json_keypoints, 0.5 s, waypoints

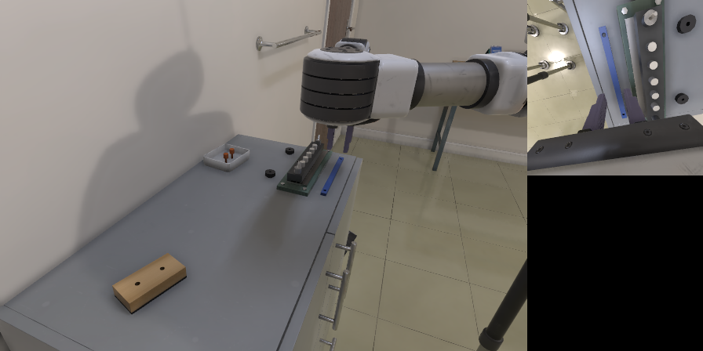R 600 -79 87, 0 0 -100, 98 21 0, 30. Base. Camera 322 676 419, 49 -73 -48, -82 -57 3
{"arm": {"points": [599.9, -79.6, 207.4, 575.6, -84.5, 87.3, 624.8, -74.2, 87.5]}, "base": [0.0, 0.0, 0.000]}

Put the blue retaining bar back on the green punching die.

{"arm": {"points": [602.4, -78.4, 133.2, 578.0, -83.4, 13.2, 627.2, -73.0, 13.3]}, "base": [-0.1, -0.1, 0.000]}
